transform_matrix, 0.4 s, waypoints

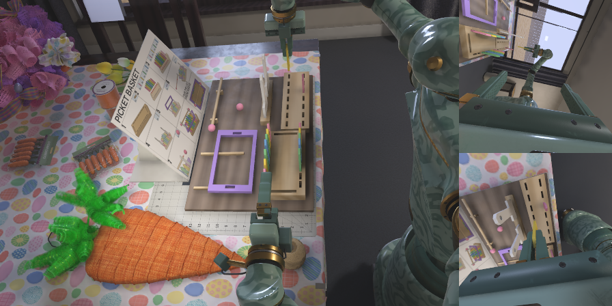R 472 -431 215, 0 -1 -100, -100 0 0, 5. L 484 159 304, 0 -100 0, 1 0 100, 110. Base. Camera 390 654 1011, 20 -64 -74, -98 -11 -16
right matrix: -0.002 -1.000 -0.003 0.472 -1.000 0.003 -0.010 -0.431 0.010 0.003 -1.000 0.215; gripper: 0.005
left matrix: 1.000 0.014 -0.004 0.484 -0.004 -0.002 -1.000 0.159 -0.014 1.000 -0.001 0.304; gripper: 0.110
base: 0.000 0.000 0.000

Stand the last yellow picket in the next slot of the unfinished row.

right matrix: -0.002 -1.000 -0.004 0.456 -1.000 0.002 -0.002 -0.267 0.002 0.004 -1.000 0.213; gripper: 0.000
left matrix: 1.000 0.013 -0.004 0.484 -0.004 -0.001 -1.000 0.160 -0.013 1.000 -0.001 0.304
